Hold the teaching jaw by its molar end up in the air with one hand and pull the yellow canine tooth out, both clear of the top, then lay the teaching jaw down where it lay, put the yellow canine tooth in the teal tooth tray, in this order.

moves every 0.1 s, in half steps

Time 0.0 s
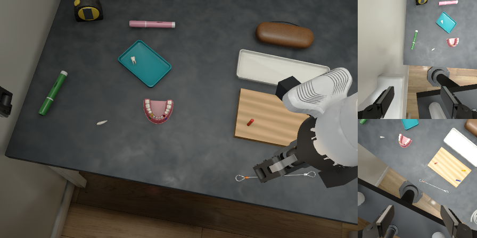C571 R555627279493600502589506545085e615529223 L438620295507600506599493490085e465527220

R500500500500500500496 L500500500500500500495
R495502507502498504500 L513502506497498500500
R487504515507492510488 L533504519494498501486
R478506524510488517500 L557510533492498501500
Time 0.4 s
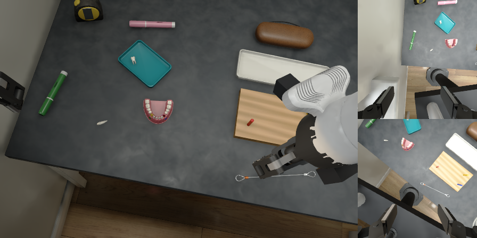C571 R553628281487599505587508549073e616529223 L443621298507600503599493491083e466528222

R470508528514484522488 L571518541489494502476
R467508533519482526500 L582526546486492500500
R467508533520482527491 L585532546486492500487
R467508533520482527500 L582540546487494501500
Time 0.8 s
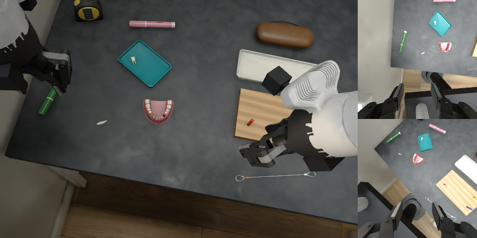C571 R546630288468594515577516562057e620528221 L461627308507600494600493498052e470531235

R470508532523482526491 L581550545486494502489
R471506531524484525500e526498501 L571554541486494502500
R473504527523486523500e531500512 L565556536487494501500
R475506524521486522493e530502519 L560556533490494500495
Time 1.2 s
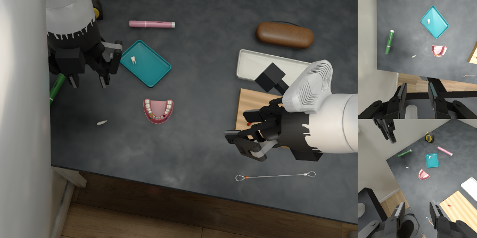C571 R539631295451583525566517573046e624528223 L476639316505598483600495503040e476539252

R479504522520488520500e530504524 L552556530490496500500
R480504520519490518500e533506533 L545554527492496501500
R482504519517490517500e540510543 L540554523492494501500
R483506517518490516500e547514555 L538554519493496500500
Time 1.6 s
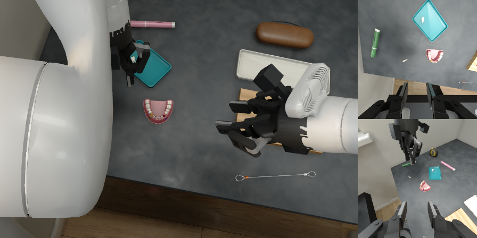C571 R535633299439573531558514581042e631529230 L486651322505597477600497507038e482548265

R483504517518490516500 L533554519493496500500
R484506516518492516500 L533556519492496501500
R486506520518492516500 L536560518493496503500
R483504517520490517500 L533562519494496501500
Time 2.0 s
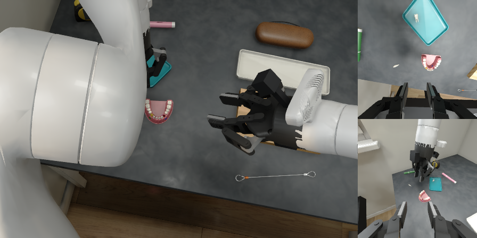C571 R532634303429561536551508586042e643536246 L494663326504596471599498510038e487558275

R483500517522492518500e562564599 L529562518494496501500
R484500513520494517500e546562584 L526560516492496501500
R484498508517494514500e535558572 L523546512
R491502509511496508500e523544553 L516534509497498500500
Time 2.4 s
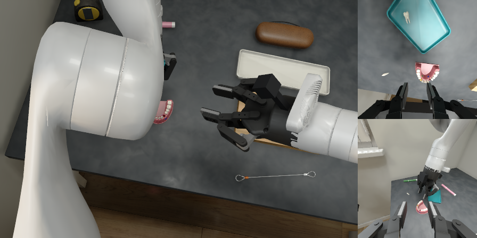C571 R529633306422548540547501589042e653548263 L499675329504594466599500513038e490569283

R493502503507496505500e512526531 L509516504
hold
hold
hold
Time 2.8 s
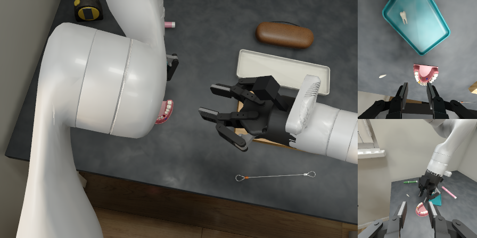C571 R528634306421546540545500589042e655551267 L500676330504594466599500513038e491571284

hold
R500500500 L498518496
L499536492500502500500
L498544489
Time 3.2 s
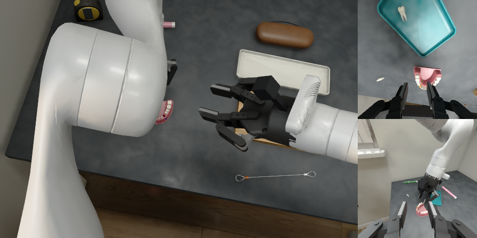C571 R528634306421546540545500589042e655551267 L499682328504594466599500512038e491572285

L500538493
L499534494
L500532493
L501526496
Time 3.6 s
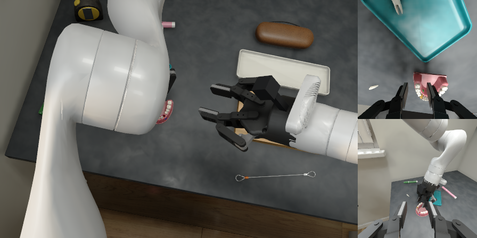C571 R528634306421546540545500589042e655551267 L499689327504594466599500512038e492574286

L501520498
L500512497
hold
hold
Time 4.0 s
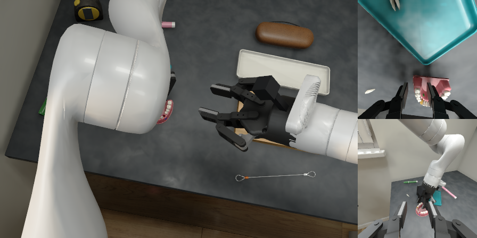C571 R528634306421546540545500589042e655551267 L499691327504594466599500512038e492575287

L499500502500502500462
L500500500
L500500500500500500500
hold
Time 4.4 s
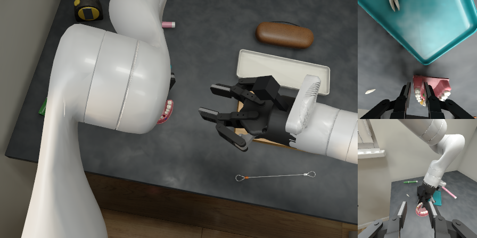C571 R528634306421546540545500589042e655551267 L499691327504594466599500511019e492575287

hold
hold
R499502502500500500487 L500496500
R489516505 L500476500500498500500
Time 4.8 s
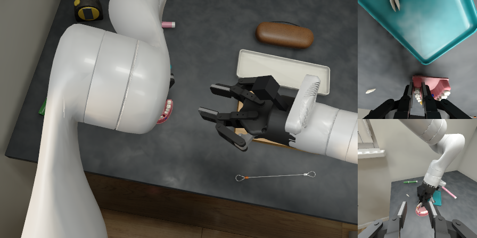C571 R528634306421546540545500589042e655551267 L499691327504594466599500512015e492575287

R477530511500500500480 L500452500500496500500
R466542517 L500430500500488500500
R459546523502502501480 L499424494500478500500e494462474
R456546520 L498430496500472500500
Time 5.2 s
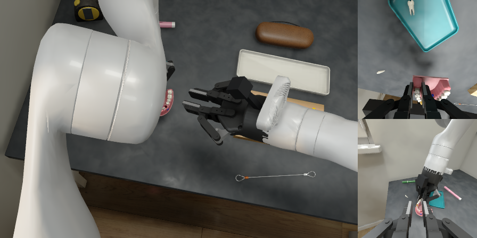C571 R520644310421546541546500589020e648559277 L499675326508594468597500524015e491568282

R456542520 L500442493498470499500
R460538521 L499456492498472499500
R466532517 L496464495500476500500
R474524513 L501476496500482500500
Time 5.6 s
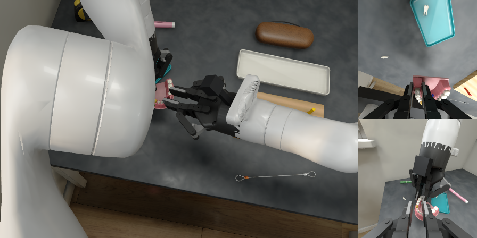C571 R512651314421546541546500589019e638567285 L499666325514594470590500543015e488561277

R481518509 L501486496500488500500
L501492498
R497502500 L500496500
Re502502501
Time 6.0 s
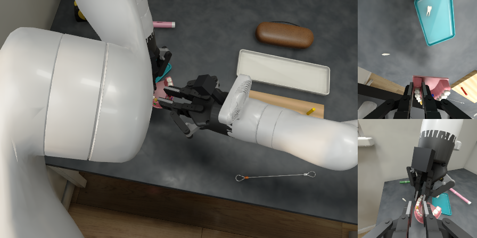C571 R510653315421546541546500589019e636569287 L499665324516594470589500546015e488560275

R500500500 L500500500498500499500
hold
hold
hold
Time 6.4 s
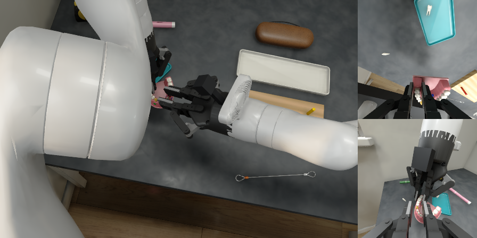C571 R510653315421546541546500589019e636570287 L499665324516594470589500546015e487560276

R492508504498498499491
R487516508
R486522510498498499500
R487520508498498499500
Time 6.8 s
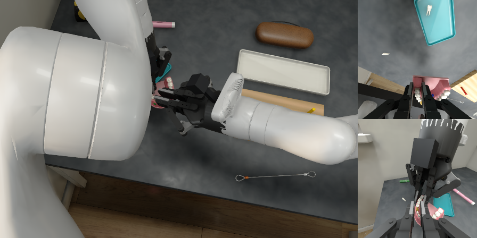C571 R507657317421547539545500589011e634572289 L499665324516594470589500546015e488560276

R490518507
R493516503
R497514500
R499512502
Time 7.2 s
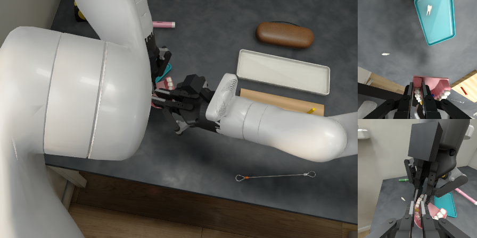C571 R506660318421547539545501590011e632575291 L499665324516594470589500546015e488560276

R499510502
hold
R500502500
R501502498498500499496
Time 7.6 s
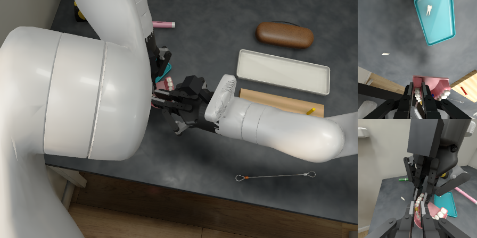C571 R506661318421547539545501589010e632576292 L499665324516594470589500546015e488560276

hold
hold
hold
hold
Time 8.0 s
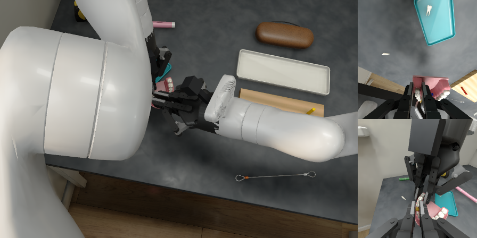C571 R506661318421548538544501590007e632576291 L499665324516594470589500546015e488560276

R500498503
R500498503502500501497
hold
hold
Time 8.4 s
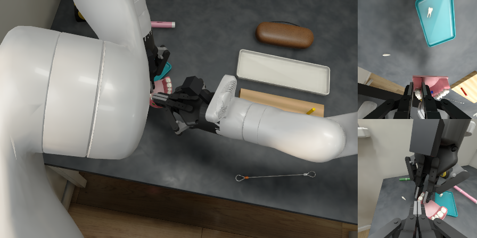C571 R506661317421547538544501590000e632576292 L498665325516594470589500546015e487560276

R499500504500500500504
R498498503500500500507
R498496503
hold
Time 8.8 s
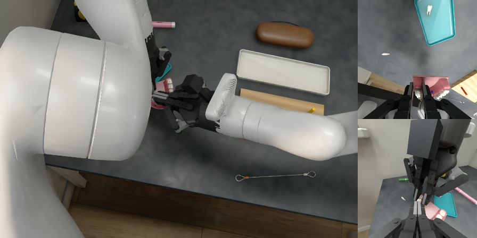C571 R506660318421547538544501590000e633576291 L499665324516594470589500546015e488560276

hold
R500500500500500500510 L500500500
hold
hold
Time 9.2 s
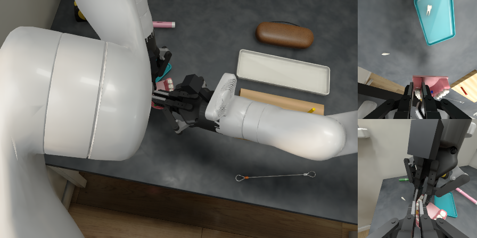C571 R506660318421547538544501590009e632576291 L499665324516594470589500546015e488560276

hold
R500498500500500500506
R506486495
R515470489502502501500
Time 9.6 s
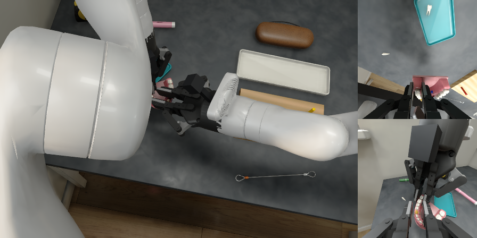C571 R507658317421547539544501590019e633574291 L499665324516594470589500546015e488560276

R519466487
R516472487502502501500
R509482494 L500498500498500496500
R502494497 L499498502493502493500
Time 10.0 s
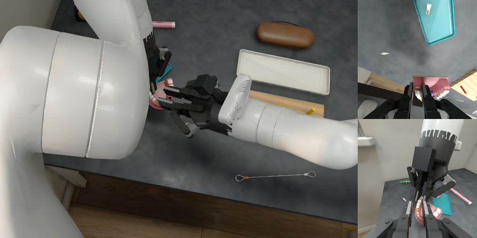C571 R510653315421546540545500589019e636569287 L499664324518593468589499546015e487560276

L498500503490502490500
L497502500489502487500
L499498502493502490500
L499498502493500493500
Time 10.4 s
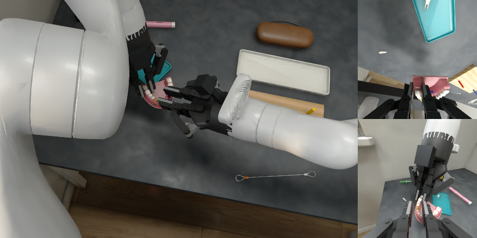C571 R510653315421546540545500589019e636569287 L499664325524589462589495544015e483565281

hold
R500500500
hold
hold
hold
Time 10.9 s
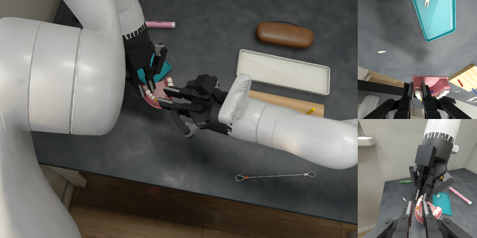C571 R510653315421546540545500589019e636569287 L499664325525589461589495545015e482566282

R493508503503500500491
R485518507
R483524507503500500500 L500500500
R489520509504500501500
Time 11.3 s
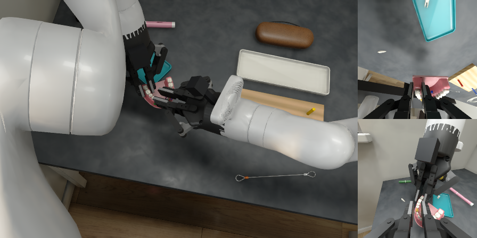C571 R507657317421545541545498589010e633572289 L499664325525589461589495545015e482566282

R490520503
R495520504
R495514504 L500500500
R498512503
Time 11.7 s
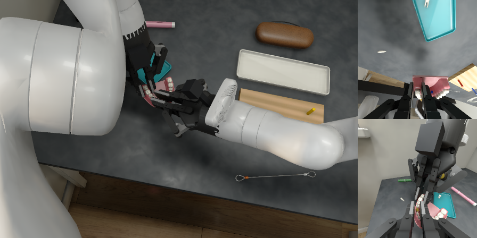C571 R506660318421545541545498589010e631576292 L499665325525589461589495545015e482566282

R497506500
R500508500
hold
hold
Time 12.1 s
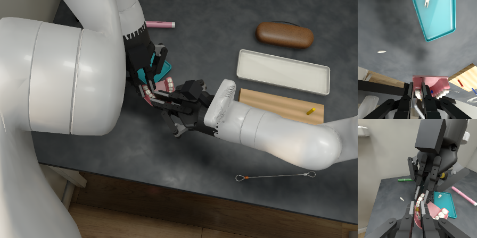C571 R506662318421545541545498589010e631578293 L499665325525589461589495545015e482566282

hold
R500502500
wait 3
R500502500502500501495
R500502500502500501495
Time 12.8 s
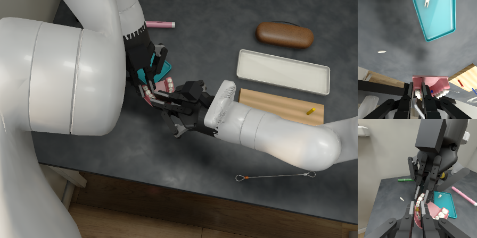C571 R506662318421544542545497589010e631578293 L499665325525589461589495545015e482566282

R500500500500500500490
R500498500
hold
hold
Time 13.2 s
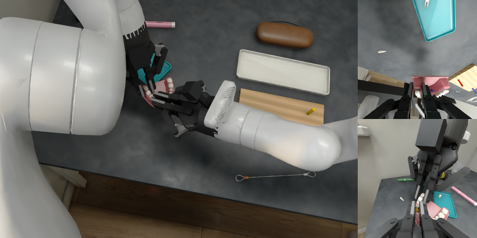C571 R506662318421545542545497589007e631578293 L499665325525589461589495545015e482566282

hold
R500496500
R500494500
R500494500
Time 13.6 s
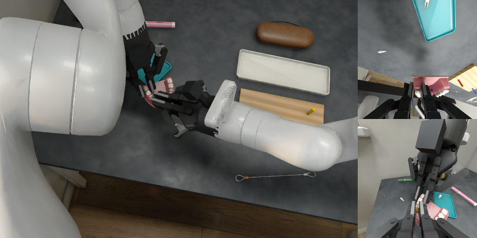C571 R506661317421545542545497589006e631578293 L499665325525589461589495545015e482566282

R500496500
R500496500
R500498500e503504502
hold
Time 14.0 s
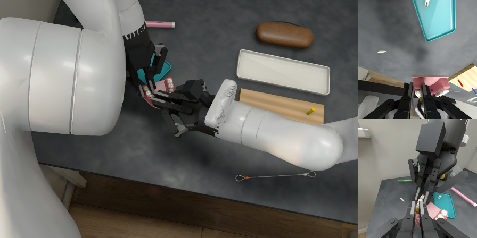C571 R506661317421545542545497589006e631577292 L499665325525589461589495545015e482566282

hold
R500500500500500500510
R500500500500500500506
hold
hold
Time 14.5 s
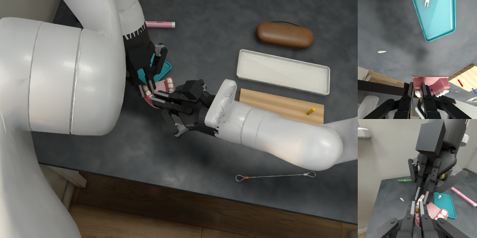C571 R506661317421545542545497589009e631578293 L499665325525589461589495545015e482566282

hold
hold
R500502500502500501500
R501508498509500504500
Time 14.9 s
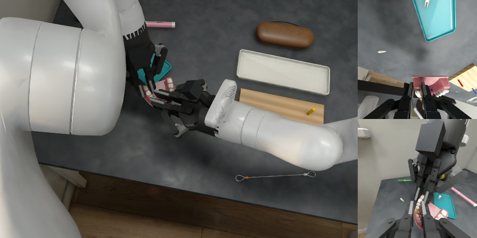C571 R506661317421544542545497589013e631578293 L499665325525589461589495545015e482566282

R502514497517498507500
R502512497514498508500
hold
hold
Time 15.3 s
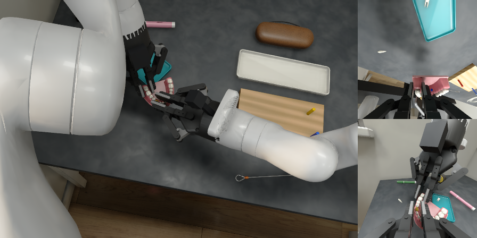C571 R506663317419537545545491589013e633586297 L499665325525589461589495545015e482566282

hold
R498500499500500500487
hold
hold
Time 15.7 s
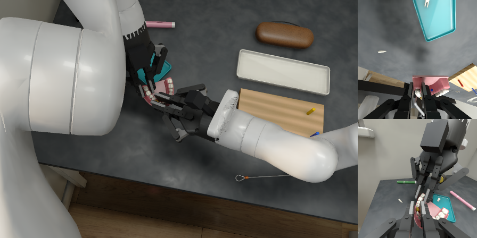C571 R506663317419537545545491589007e632586297 L499665325525589461589495545015e482566282

hold
hold
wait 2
R501494498
R501488498
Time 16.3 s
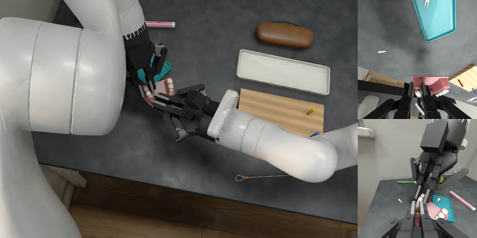C571 R506662317419537545545491589006e632586297 L499665325525589461589495545015e482566282

R501484498
R501484498
R501478498
R501476498
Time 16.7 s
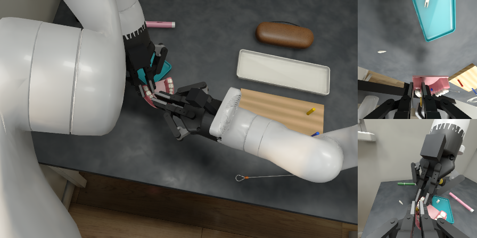C571 R506658316418537545545491589006e633582295 L499664325525589461589495545015e482566282

R501476498
R501480498
R501488498
hold
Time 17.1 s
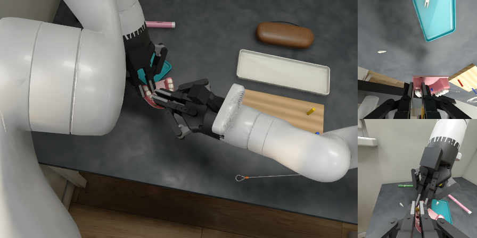C571 R506654316419537545545491589006e633578293 L499665325525589461589495545015e482566282

hold
hold
R517498490e517498500
R536496481498500499500e530490492 L500500500500502500500
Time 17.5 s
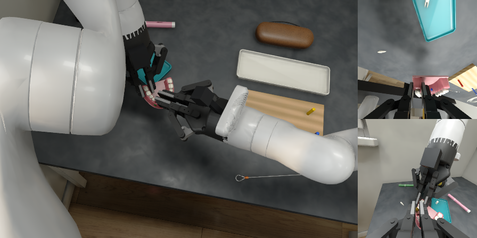C571 R509654314419537545545491589006e635577292 L499665325525589461589495545015e482566282

R546492476498502499500e536480487 L502508501500508500500
R546492474497502498500e534478483 L502520504501516498500
R547492475 L502530504501524498500
R543496477 L501536506502528501500
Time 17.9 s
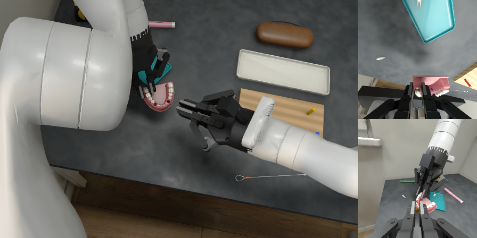C571 R519652309420539545546492589006e643573289 L499669326520589459595494532015e483570285

R534496480498500499500 L504542505502530501500
R525496486 L504546505503530500500
R513498495 L501552506503524500500
L500554503500518500500
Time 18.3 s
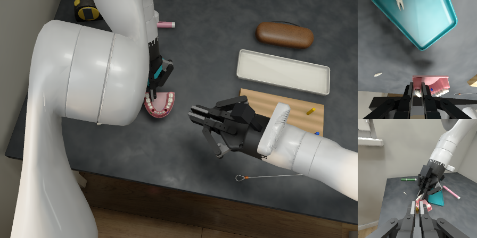C571 R524652306420540545546492589006e647570287 L499680327511589456599494512015e487577289

L500548500500512500500
L502536501
L500526500
L500522500500500500500
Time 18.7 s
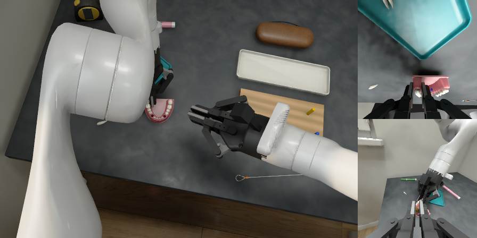C571 R524652307420540545546492589006e647570287 L500688327509589456599494508015e488581291

L498518503
R499502502498502499500 L499516504500500500521
R492508519496504495500
R481514538493504493500 L500500503
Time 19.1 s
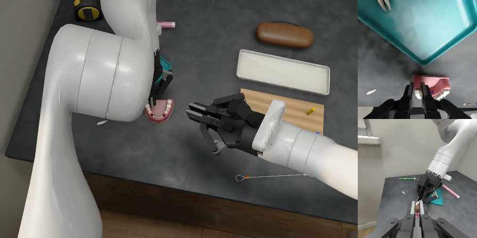C571 R522653309422542546547493588006e645569286 L499690327509589456599494508017e488584292

R472522556490506490500 L498478506
R466530569488510486500 L493452510
R461532575487512484500 L475432514
R460530577484512484500 L454430509
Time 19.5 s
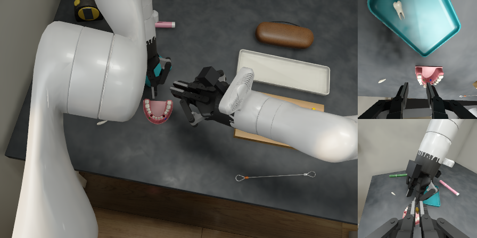C571 R514660325430554546553496585006e632565284 L496679329509590456600494508036e486581291

R464528570486510485500 L439440506
R469526564488508486500 L434450502
R472526556489508487500 L432458498
R475524549491508489500 L437460499
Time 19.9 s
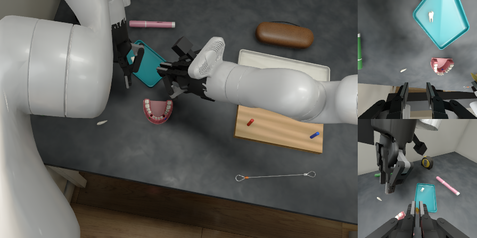C571 R508666339438564545558499582006e612562278 L481668330509590456599494508036e478575289

R477522543493508490500 L445464498
R480524542493508490500 L447466499
R480526542491506491500 L443464501
R479526539493506493500 L444466499
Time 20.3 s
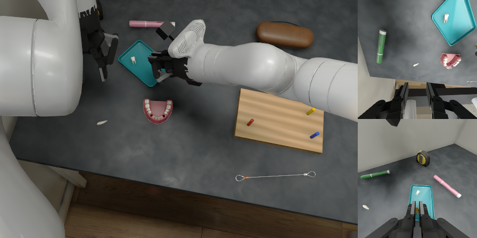C571 R503672348444571543562500579006e592563271 L469660330509590456599494508036e471573288

R485522531496506492500 L457474499
R489514519497504493500 L471482499
R496508509 L488492499
hold
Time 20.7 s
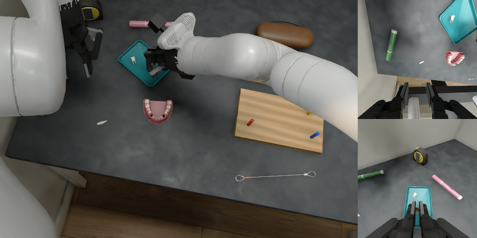C571 R501674352448574543563500577006e581568268 L464657330509590456599494508036e467572288

hold
hold
L500500500
R500500500
R500512500
